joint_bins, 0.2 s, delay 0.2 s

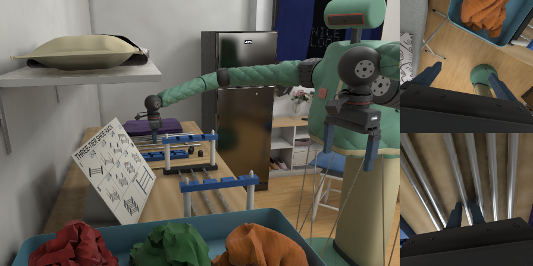R joints 78 60 -88 85 -96 80 -150, 834 -505 27, 0 0 -100, -6 -100 0, 21. L joints 14 110 -12 123 108 -82 34, 529 562 306, 0 0 -100, 13 -99 0, 110. Torso joints 622. Base. Camera 1060 1151 590, -27 -92 -30, -96 28 -1

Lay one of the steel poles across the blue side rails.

129 128 128 128 128 129 128 1 128 128 128 128 128 128 128 255 128 128 128 128
